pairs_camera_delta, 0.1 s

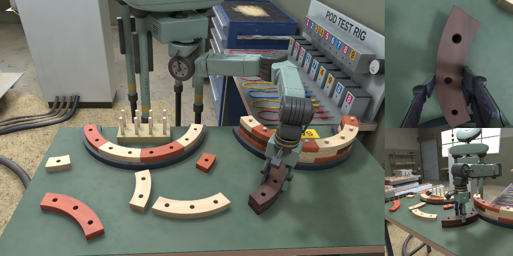R 245 157 861, -3 82 58, -85 -33 41, 46. Base. Camera 636, 4 -82 -58

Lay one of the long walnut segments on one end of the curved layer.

position x=+0 y=-8 z=-5 rotation rx=+0.0 ry=-0.1 rz=+0.0 grip=-9 | base forward=+0 left=+0 turn_left=+0.0
